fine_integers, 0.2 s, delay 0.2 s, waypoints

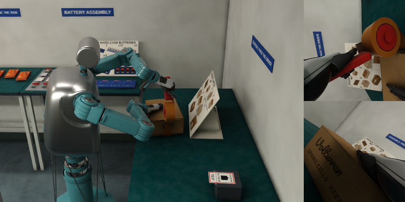R 531 50 48, 43 13 -90, 86 24 45, 28, tips 51 105 74, 27 143 98, 4 153 102. L 571 -45 277, 39 61 -69, -84 54 0, 0, tips 66 -95 79, 22 -43 77, 5 -42 69. Base. Camera 73 -1706 1066, 21 87 -45, 97 -24 -1
53074,4956,4807,17038,22491,5371,2800,5121,10496,7402,2695,14296,9780,445,15296,10240,57065,-4460,27729,-11417,20910,4940,0,6555,-9532,7900,2193,-4287,7748,504,-4207,6902,0,0,0

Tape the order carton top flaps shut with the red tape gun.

52884,4844,3871,17144,22703,4875,1414,5024,10470,7494,2687,14087,9791,537,14582,10956,57711,734,26929,-11443,21027,4860,0,6480,-9583,7919,2214,-4226,7083,553,-4352,6222,8,-4,-1
